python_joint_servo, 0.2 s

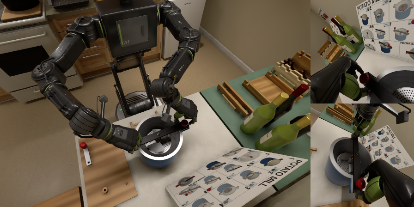R joints 85 40 -77 65 106 -67 -41, 610 -209 180, 1 1 -100, 48 88 1, 22, tips 16 21 124, 15 73 125, 6 43 74, -10 40 66, -21 39 59. L joints 93 -5 -93 49 60 -103 110, 614 32 180, 0 0 -100, -49 -87 0, 23, tips 15 -20 124, 15 -73 126, 6 -43 74, -10 -40 66, -21 -39 60. Torso joints 406. Base. Camera 849 -214 759, -53 24 -81, 41 91 0
right.servo_j([1.481, 0.703, -1.353, 1.140, 1.855, -1.165, -0.717])
right.gripper.move(0.022)
right.move_thumb(0.016, 0.021, 0.124)
right.move_index(0.015, 0.073, 0.125)
right.move_middle(0.006, 0.043, 0.074)
right.move_ring(-0.010, 0.040, 0.066)
right.move_little(-0.021, 0.039, 0.059)
left.servo_j([1.621, -0.080, -1.625, 0.852, 1.046, -1.805, 1.924])
left.gripper.move(0.023)
left.move_thumb(0.015, -0.020, 0.124)
left.move_index(0.015, -0.073, 0.126)
left.move_middle(0.006, -0.043, 0.074)
left.move_ring(-0.010, -0.040, 0.066)
left.move_little(-0.021, -0.039, 0.060)
torso.move(0.406)
base.move(0.000, 0.000, 0.000)

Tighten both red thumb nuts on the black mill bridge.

right.servo_j([1.480, 0.698, -1.350, 1.129, 1.860, -1.170, -0.727])
right.gripper.move(0.018)
right.move_thumb(0.016, 0.024, 0.125)
right.move_index(0.015, 0.068, 0.125)
right.move_middle(0.006, 0.044, 0.074)
left.servo_j([1.621, -0.080, -1.626, 0.850, 1.047, -1.804, 1.918])
left.gripper.move(0.018)
left.move_thumb(0.015, -0.024, 0.125)
left.move_index(0.015, -0.067, 0.126)
left.move_little(-0.022, -0.040, 0.059)
